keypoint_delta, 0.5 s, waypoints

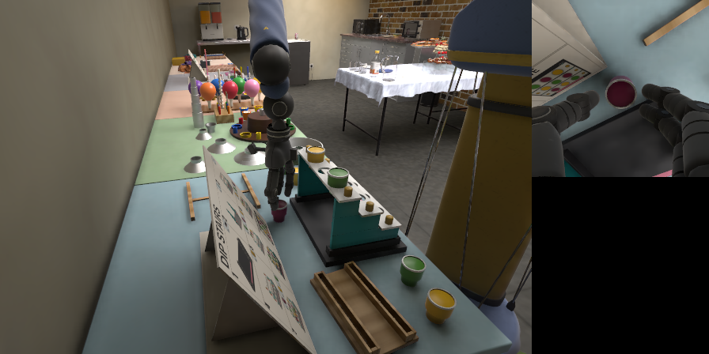R 26 460 737, 0 100 0, 34 0 94, 56, tips 0 -40 177, 15 38 178, -15 38 178. Base. Camera 543, -1 47 88, 100 3 0

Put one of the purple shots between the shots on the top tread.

R500530499502500508497500493t500505500i500495500m500495500 B500500500
